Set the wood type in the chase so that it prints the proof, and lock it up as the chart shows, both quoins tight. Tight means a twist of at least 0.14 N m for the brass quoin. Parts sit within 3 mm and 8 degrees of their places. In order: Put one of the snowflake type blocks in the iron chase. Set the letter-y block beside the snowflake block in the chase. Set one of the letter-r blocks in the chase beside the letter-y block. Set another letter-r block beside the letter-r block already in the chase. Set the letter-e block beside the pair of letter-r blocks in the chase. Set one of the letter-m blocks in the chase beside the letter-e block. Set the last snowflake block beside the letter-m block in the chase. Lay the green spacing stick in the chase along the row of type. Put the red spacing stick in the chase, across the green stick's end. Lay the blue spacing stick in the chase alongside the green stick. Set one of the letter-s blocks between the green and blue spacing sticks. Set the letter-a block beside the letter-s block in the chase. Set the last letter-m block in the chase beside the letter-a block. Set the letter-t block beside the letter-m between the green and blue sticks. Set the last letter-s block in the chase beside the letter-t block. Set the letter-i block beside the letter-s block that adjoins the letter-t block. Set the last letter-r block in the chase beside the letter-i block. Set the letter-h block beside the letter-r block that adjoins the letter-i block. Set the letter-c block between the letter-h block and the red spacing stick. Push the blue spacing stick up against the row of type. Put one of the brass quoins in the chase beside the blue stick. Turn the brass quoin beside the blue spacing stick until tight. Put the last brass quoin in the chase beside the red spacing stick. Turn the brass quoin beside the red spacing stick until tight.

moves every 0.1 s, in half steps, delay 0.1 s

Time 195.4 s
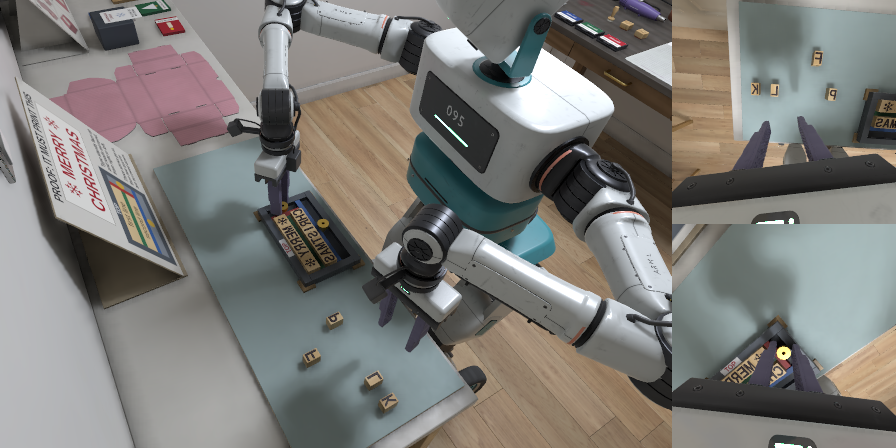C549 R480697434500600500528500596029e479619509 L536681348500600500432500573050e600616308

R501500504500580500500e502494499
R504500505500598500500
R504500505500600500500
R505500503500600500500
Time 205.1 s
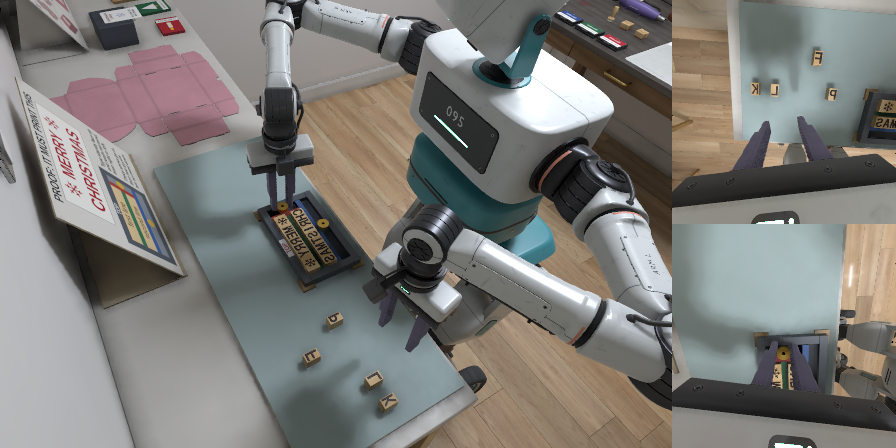C549 R480697436500600500596500528024e479618510 L536681348500600500432500573050e600616308

hold
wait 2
R501500494497502500515
R501500494497502500504
hold
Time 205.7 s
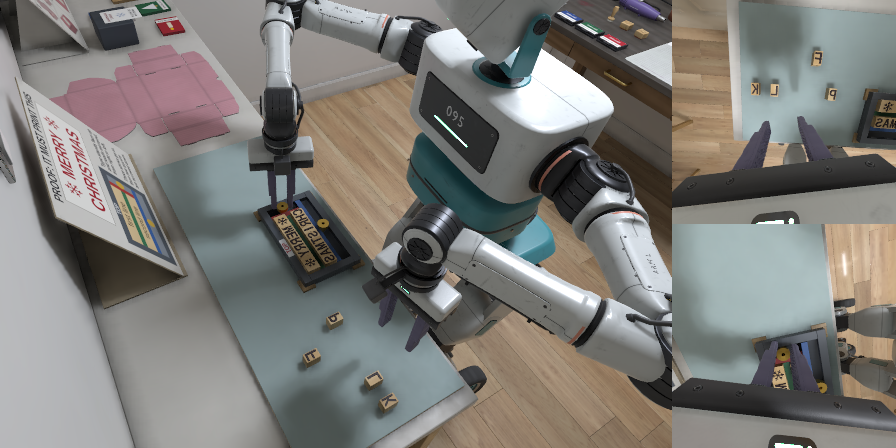C549 R481697436500600501599500516024e479618510 L536681348500600500432500573050e600616308

hold
hold
hold
hold
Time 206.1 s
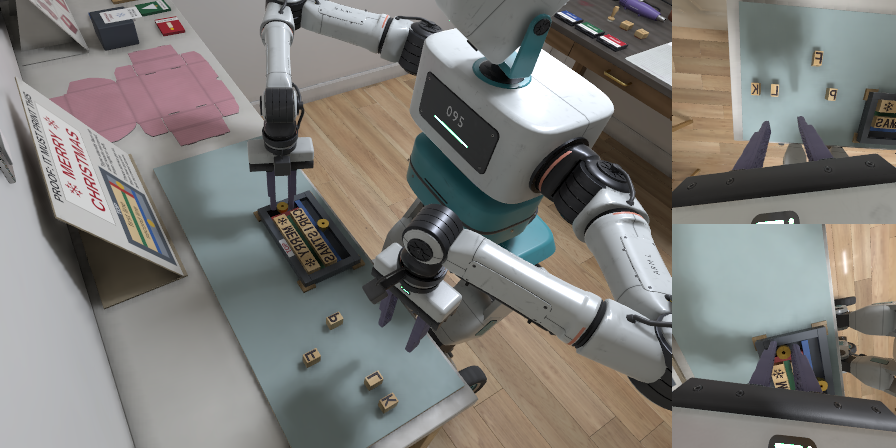C549 R481697435500600500599500515028e479618510 L536681348500600500432500573050e600616308

hold
hold
R500492500
R501484502500500500522
R500476510
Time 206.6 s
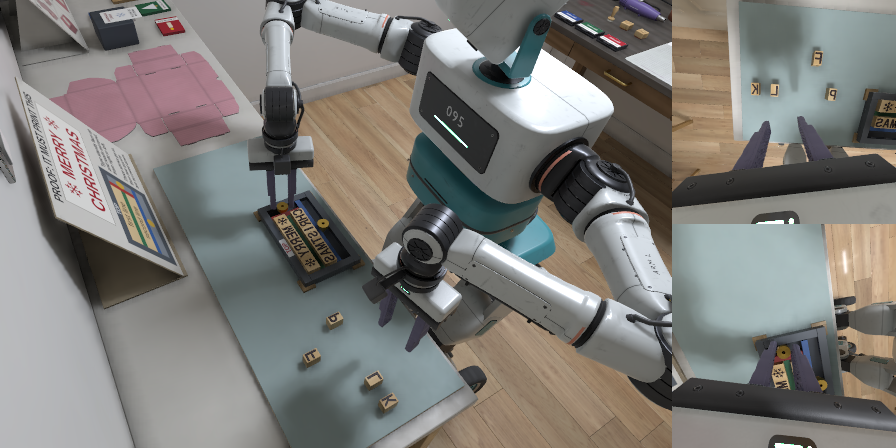C549 R481696435500600500599500515028e479617510 L536681348500600500432500573050e600616308

R500470523
R499456547
R500446567
R500440574
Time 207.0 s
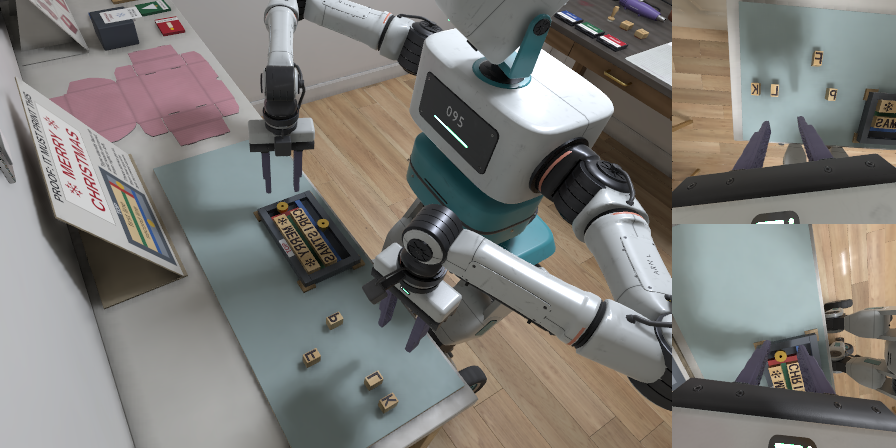C549 R481689441500600499599500515050e481615516 L536681348500600500432500573050e600616308

R499442572e537488568
R498456555e529488546
R500472536
R500488516
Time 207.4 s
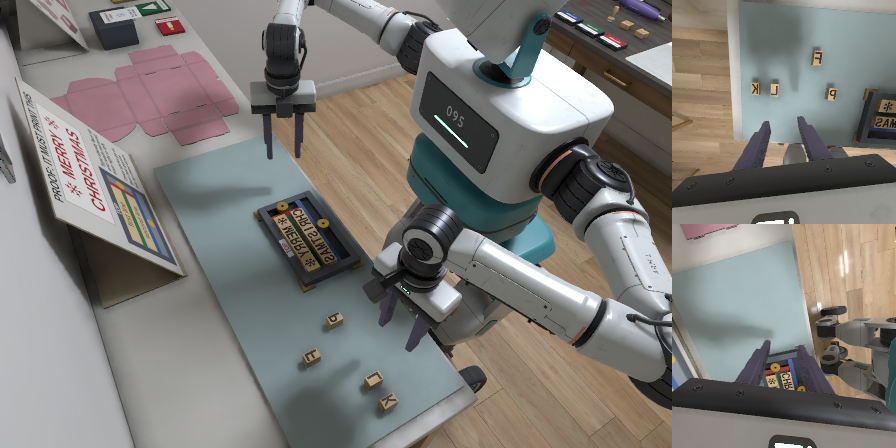C549 R481677456500600499599501515050e489613531 L536681348500600500432500573050e600616308

hold
R500500500
hold
hold
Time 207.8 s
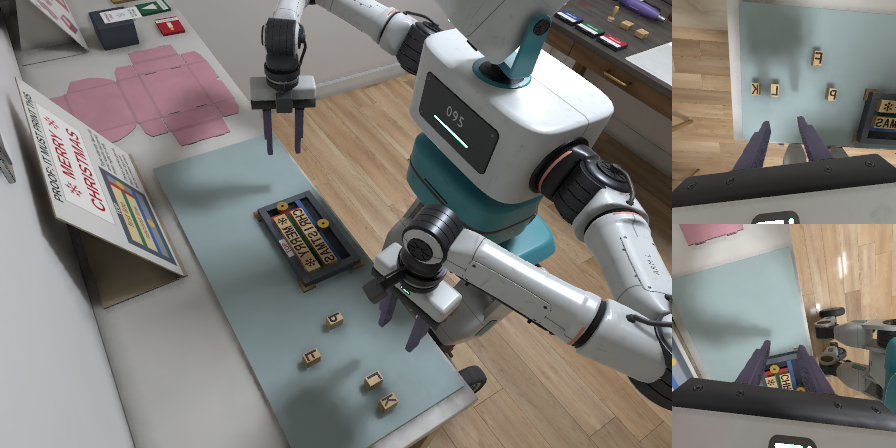C549 R481676458500600499599500515050e490613533 L536681348500600500432500573050e600616308

hold
hold
hold
hold
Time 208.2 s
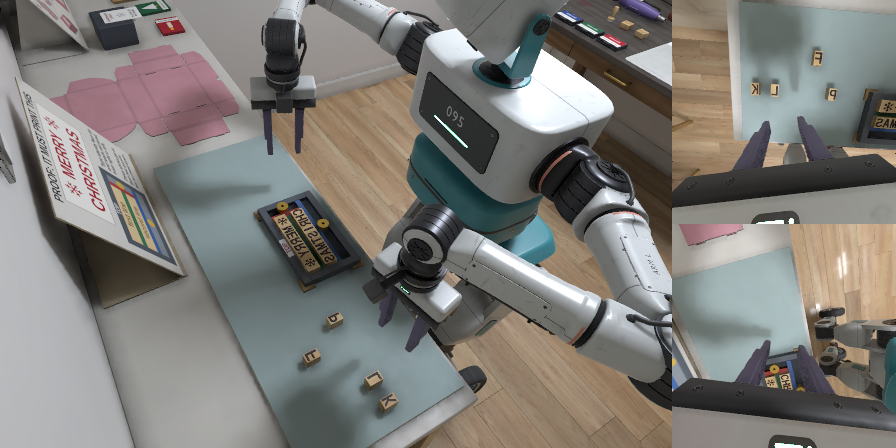C549 R481676458500600500599500515050e490613532 L536681348500600500432500573050e600616308

hold
hold
hold
hold
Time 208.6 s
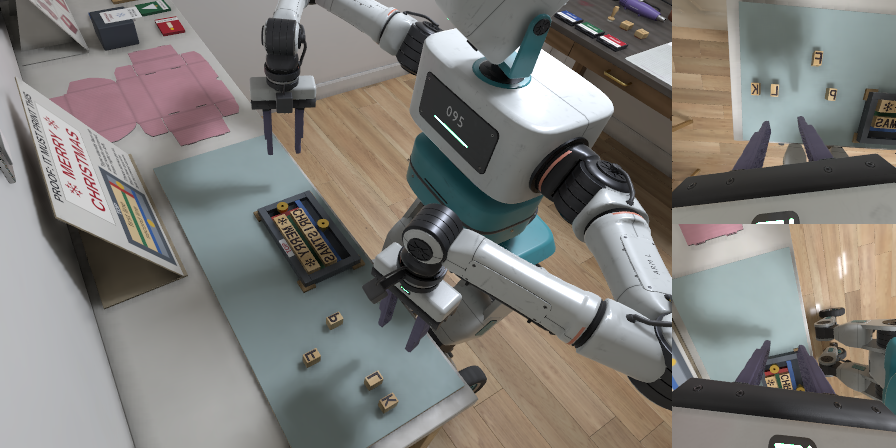C549 R481676458500600500599500515050e490613532 L536681348500600500432500573050e600616308

done
